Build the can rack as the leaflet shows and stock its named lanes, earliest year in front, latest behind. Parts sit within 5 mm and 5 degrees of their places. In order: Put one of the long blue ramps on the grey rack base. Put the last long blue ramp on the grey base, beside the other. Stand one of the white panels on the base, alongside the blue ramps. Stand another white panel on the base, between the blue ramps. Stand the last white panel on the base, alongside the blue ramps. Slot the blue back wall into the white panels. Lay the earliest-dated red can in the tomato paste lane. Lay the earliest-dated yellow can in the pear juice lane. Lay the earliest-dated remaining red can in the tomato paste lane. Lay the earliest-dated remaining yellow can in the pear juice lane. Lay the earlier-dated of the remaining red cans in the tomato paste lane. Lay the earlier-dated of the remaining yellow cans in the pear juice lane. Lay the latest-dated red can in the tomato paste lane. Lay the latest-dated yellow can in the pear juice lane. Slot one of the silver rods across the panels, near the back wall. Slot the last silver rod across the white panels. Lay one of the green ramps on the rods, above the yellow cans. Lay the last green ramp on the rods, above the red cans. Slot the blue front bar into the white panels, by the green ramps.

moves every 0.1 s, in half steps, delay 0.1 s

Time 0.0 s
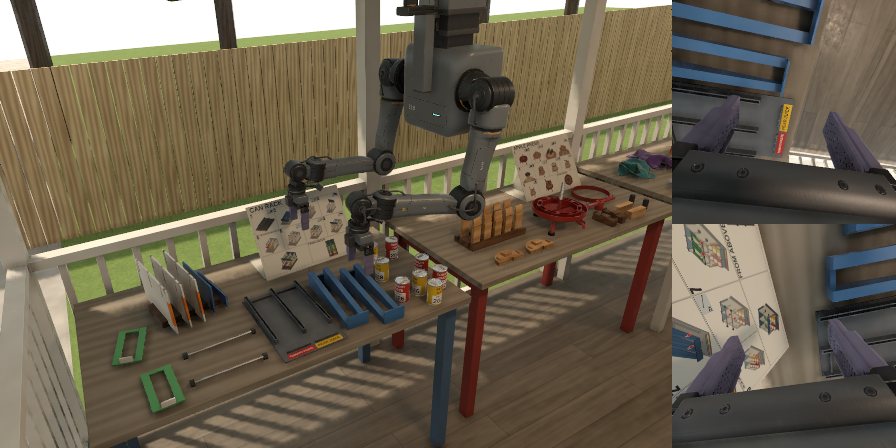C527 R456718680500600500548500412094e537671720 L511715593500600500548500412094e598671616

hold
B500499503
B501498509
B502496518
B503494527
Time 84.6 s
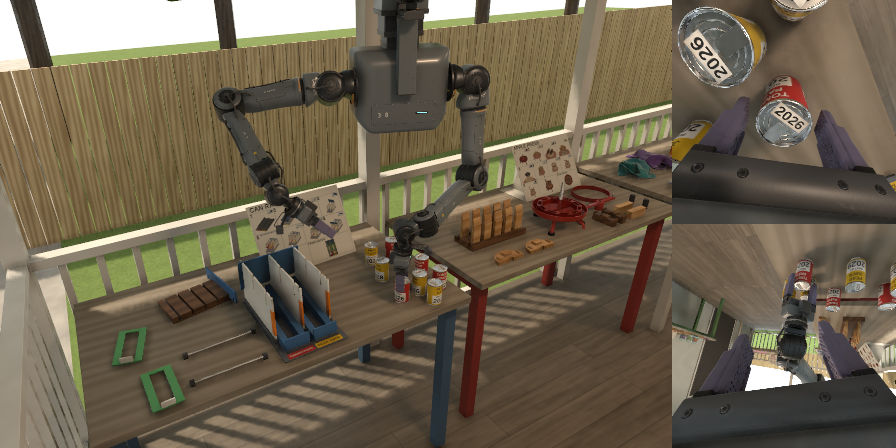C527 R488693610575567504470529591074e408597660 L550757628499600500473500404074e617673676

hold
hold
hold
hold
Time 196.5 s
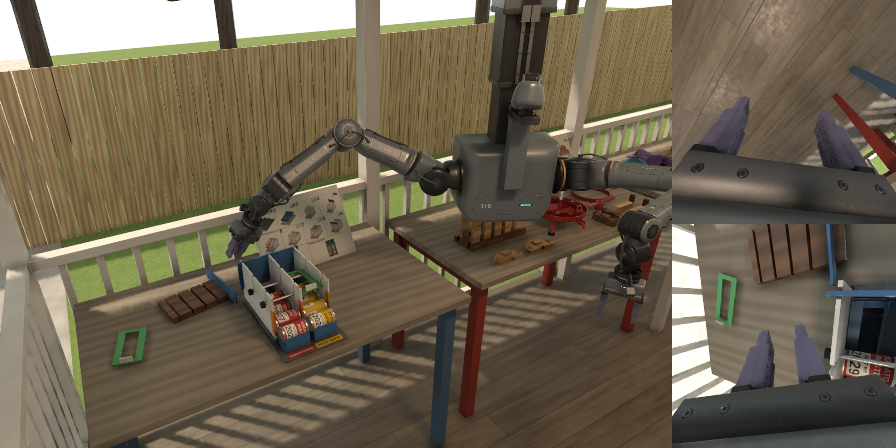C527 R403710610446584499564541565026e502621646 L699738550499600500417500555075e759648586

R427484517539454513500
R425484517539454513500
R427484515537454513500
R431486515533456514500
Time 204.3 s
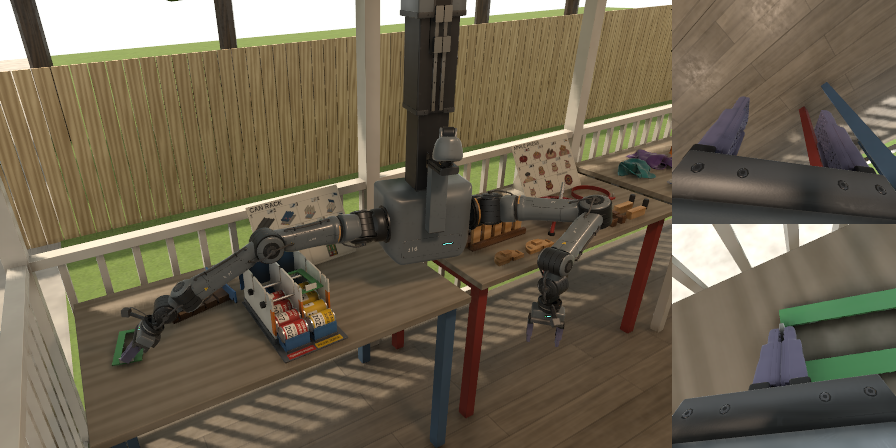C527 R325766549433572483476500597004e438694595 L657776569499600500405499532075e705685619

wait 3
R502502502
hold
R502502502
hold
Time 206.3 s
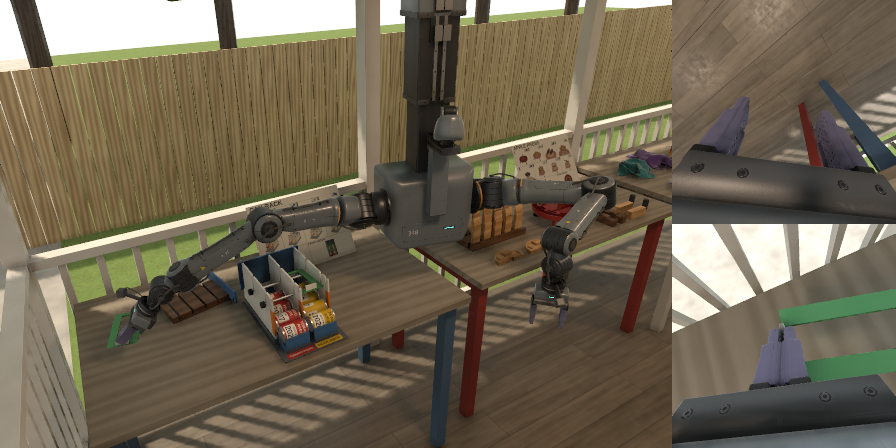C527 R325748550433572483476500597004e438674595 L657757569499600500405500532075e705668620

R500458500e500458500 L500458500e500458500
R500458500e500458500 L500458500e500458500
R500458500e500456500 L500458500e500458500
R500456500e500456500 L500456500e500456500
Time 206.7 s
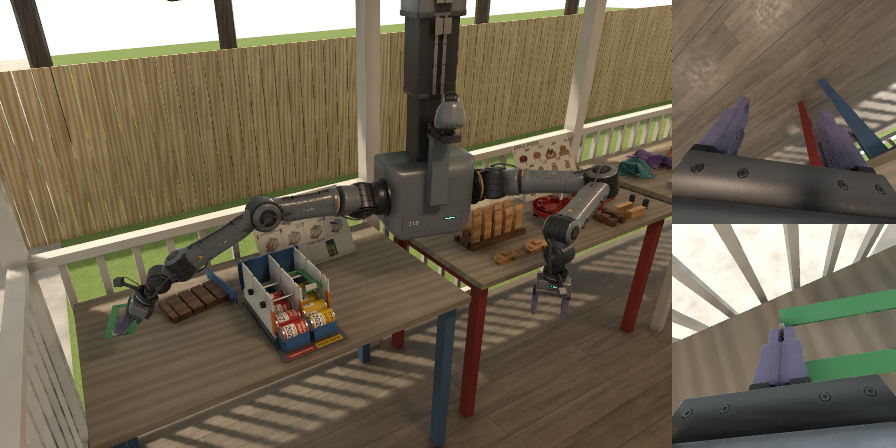C527 R325738550433572483476500597004e438665595 L657748569499600500405500532075e705658620

R500456500e500456500 L500458500e500456500
R500458500e500456500 L498458500e500458500
R500456500e500456500 L498456500e500458500
R500456500e500456500 L500458500e500458500
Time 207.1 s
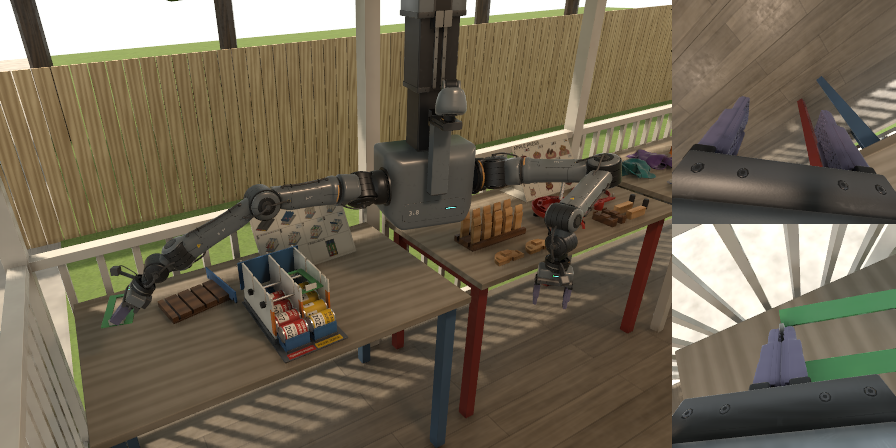C527 R325729550433572483476500597004e437655595 L657738569499600500405499532075e705648620

R500458500e500458500 L500458500e500456500
R500462500e500460500 L500462500e500458500
R500470500e500466498 L500470500e500462498
R500480500e500478498 L500482500e500474498
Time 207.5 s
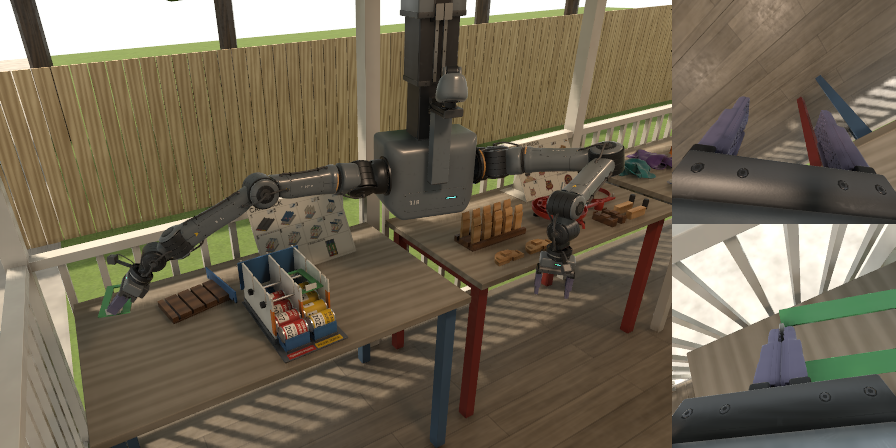C527 R325719550433572483476500597004e437646595 L657729569499600500405500532075e705639620

R500490500 L500492500
hold
hold
hold
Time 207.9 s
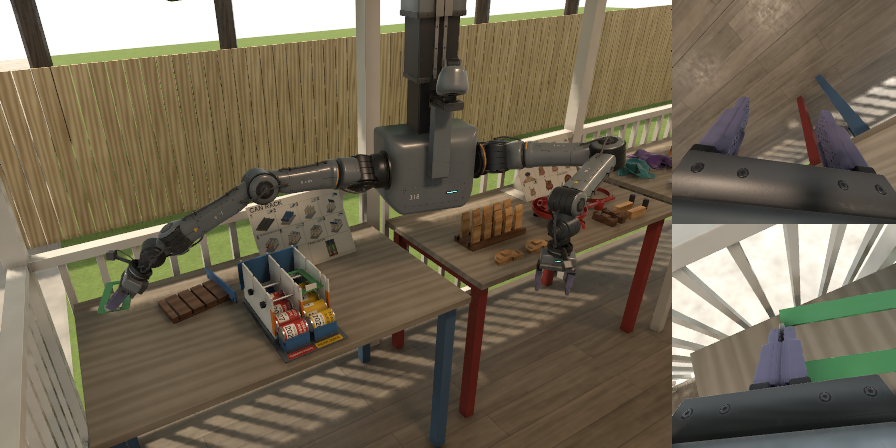C527 R325717550433572483476500597004e437643595 L657727569499600500405499532075e705636619

L500498500
B500501500
B495504500
R500500500 B485509500
B473515500
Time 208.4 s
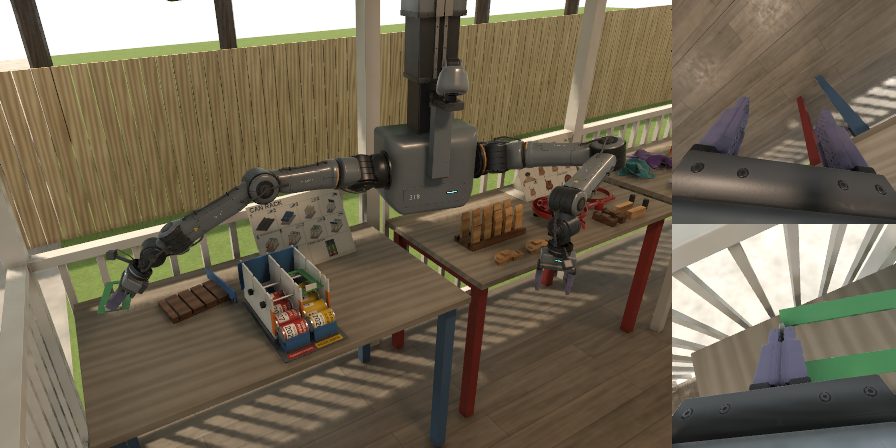C527 R326716550433572483476500597004e438643596 L657726569499600500405500532075e706636620

B463521500
B455526500
B450529500
B448531500
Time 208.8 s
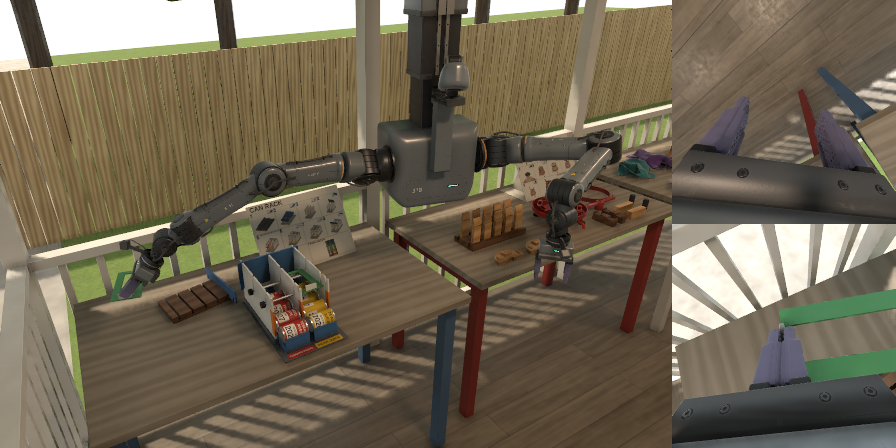C527 R330717567433572483476500597004e443643613 L662726586499600500405499532075e710636637

B448531500
B450529500
B455525500
B463521500
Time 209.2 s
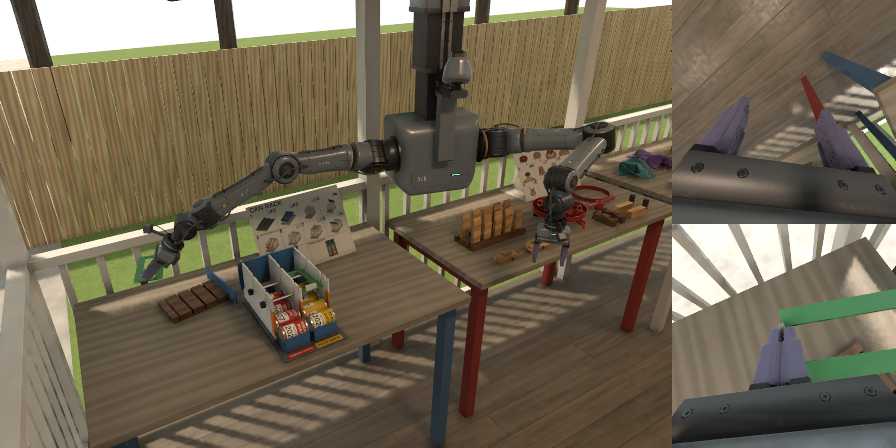C527 R338717593433572483476500597004e450643639 L670726613499600500405500532075e718636663

B473516500
B486511500
hold
hold
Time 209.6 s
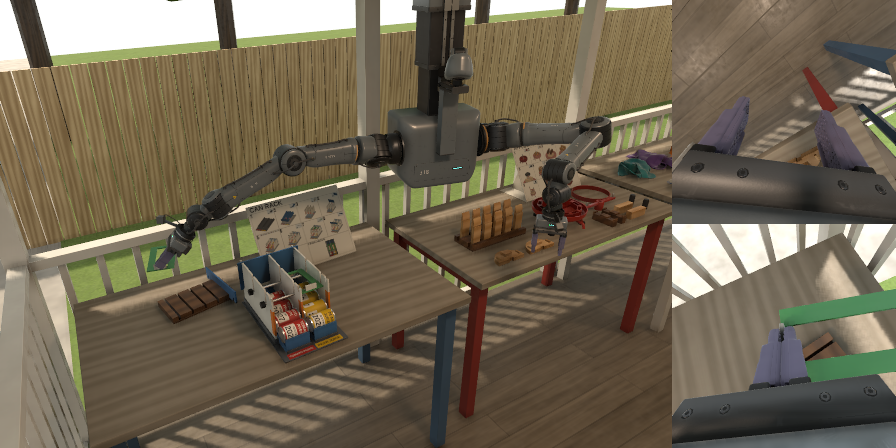C527 R343717608433572483476500597004e455643653 L674726627499600500405499532075e723636677

hold
hold
hold
hold
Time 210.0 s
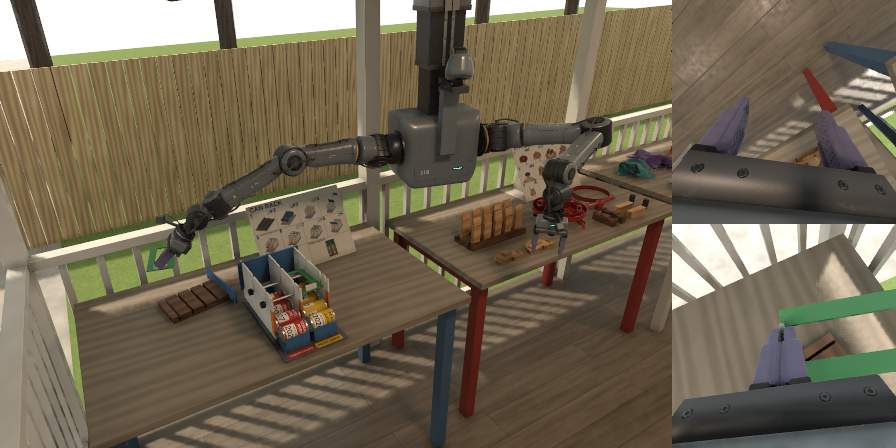C527 R342717607433572483476500597004e455643652 L674726626499600500405499532075e723636676

hold
hold
hold
hold
R520500493500498500500
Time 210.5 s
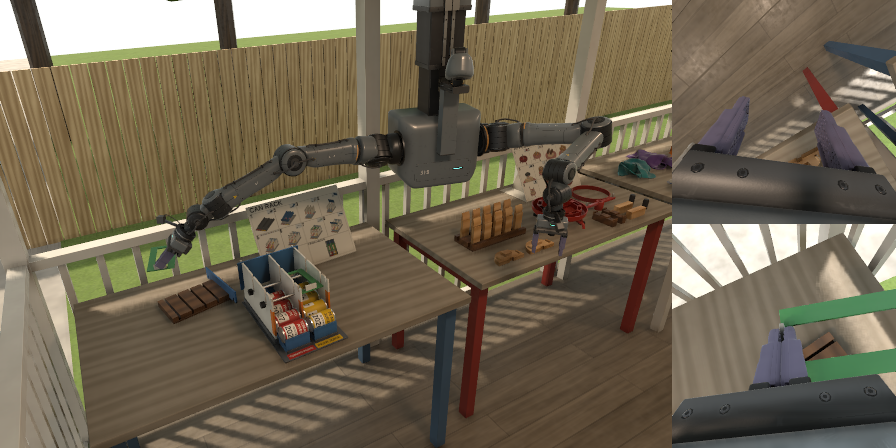C527 R343717607433572483476500597004e455643652 L674726626499600500405500532075e723636677

R543498487500496500500
R571494481498496498500
R591494480498494498500
R605494477498492498500
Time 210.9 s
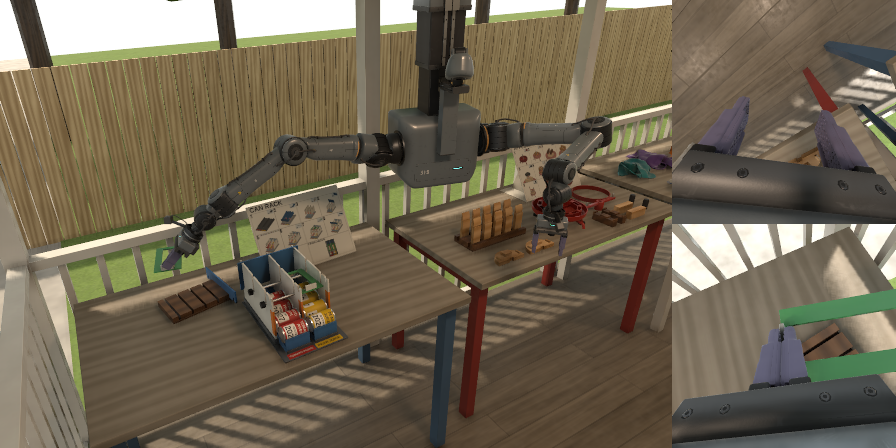C527 R352716604434572480473501596004e457632653 L674726626499600500405499532075e723636677

R614496474498492498500e536420494
R616494472498492496500e537430491
R616494470498492496500e536440494
R616496468496492498500e534448496
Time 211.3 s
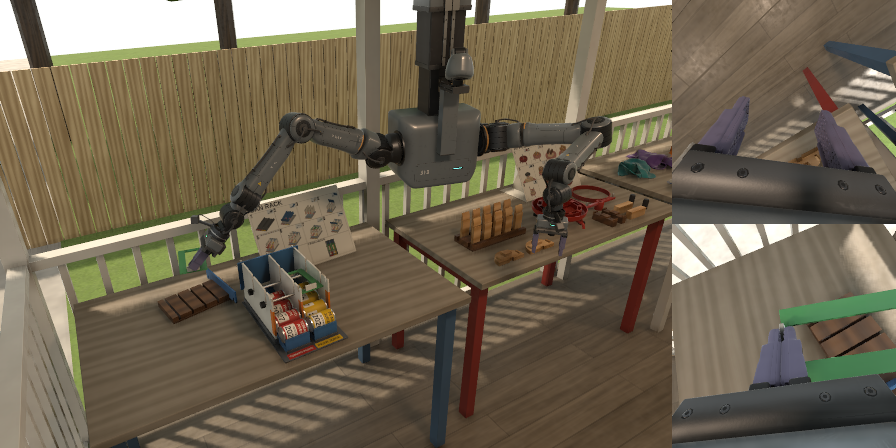C527 R376715599436572475467504594004e464613652 L674726626500600500405500532075e723636677

R618496468496490498500e534454496
R618496468498490496500e534460494
R616496470498492498500e532466494
R618496470498492498500e513478509
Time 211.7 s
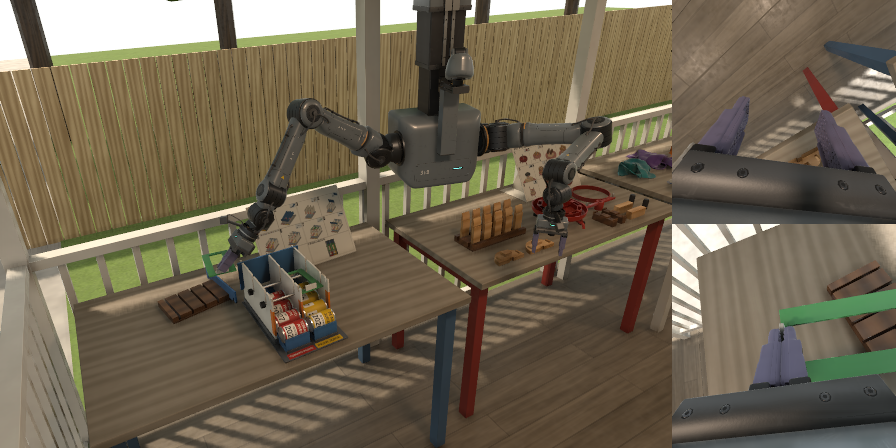C527 R402713592439572468461507592004e471603651 L674726626500600500405500532075e723636677

R616496470498490498500e505484512
R616496470496490498500e495496512
R614494468496492498500e494502506
R604494471498492498500e505500492
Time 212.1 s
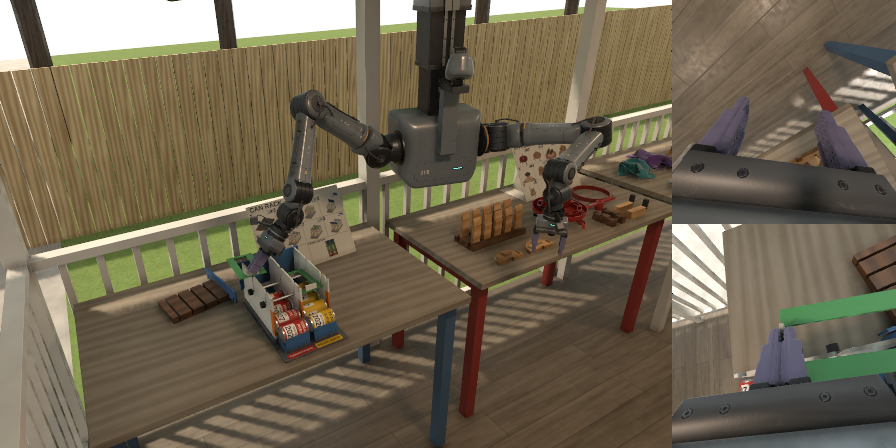C527 R428712585442572462455510589004e473599653 L674726626499600500405500532075e723636677

R589498478498494498500e503506488
R559510486498496498500e485522493
R530520492e483526493
R512514495500498500500
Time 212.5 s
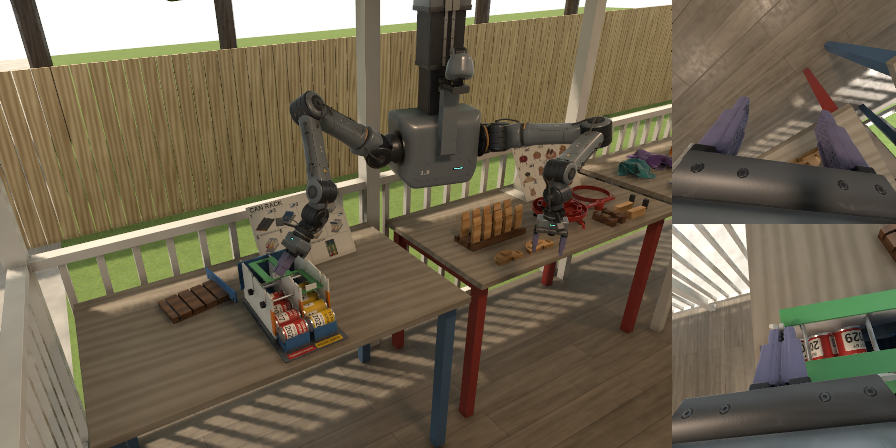C527 R447712580444572458451512586004e472601652 L674726626500600500405500532075e723636677

hold
R500500500
hold
hold
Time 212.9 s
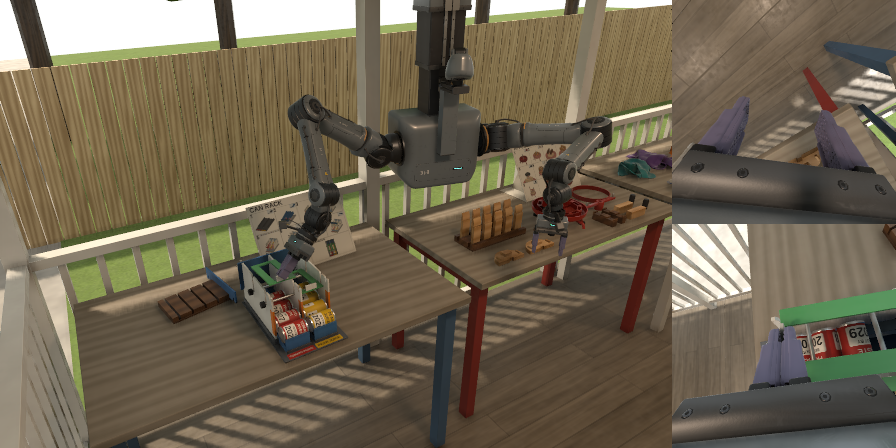C527 R448714580445572458451512586004e471603651 L674726626499600500405500532075e723636677

hold
hold
R498498498
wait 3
R500504502
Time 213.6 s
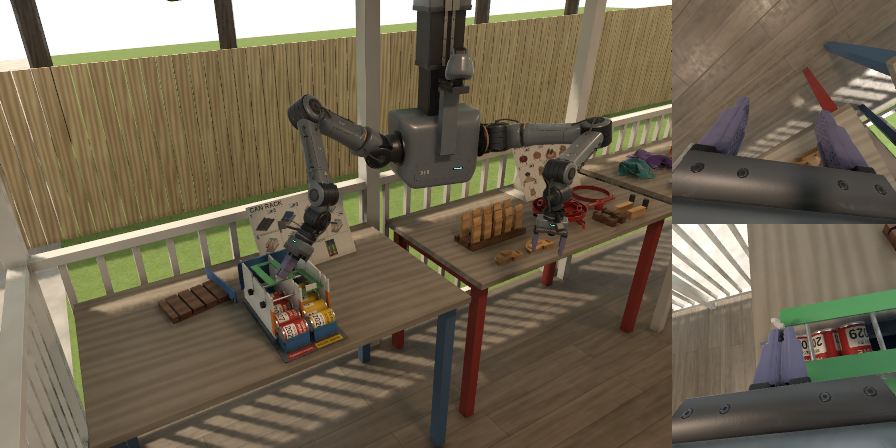C527 R448714580445572458451512586004e471603651 L674726626499600500405500532075e723636677

R500510504
R500518504
R500524502
R500532500
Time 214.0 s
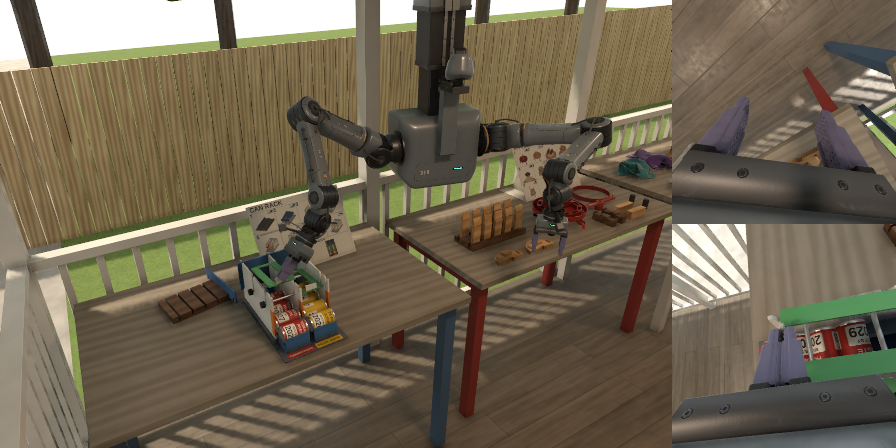C527 R448717580445572458451512586004e471605651 L674726626499600500405500532075e723636677

R500540500
R498548502
R500550500
R500542500e497528480
